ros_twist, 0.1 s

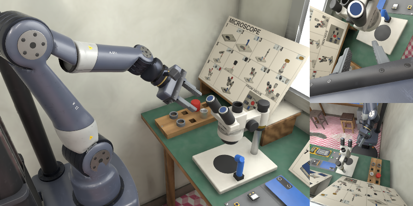R 415 -6 259, 65 -36 -67, -71 -59 -37, 48. Base. Camera -2 -611 766, 34 75 -57, 89 -45 -6

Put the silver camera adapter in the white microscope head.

twist: {linear: {x: 0.034, y: 0.112, z: -0.088}, angular: {x: -0.20, y: 0.18, z: 0.67}}
gripper: {position: 0.048}
cmd_vel: {linear: {x: 0.000, y: 0.000}, angular: {z: 0.00}}
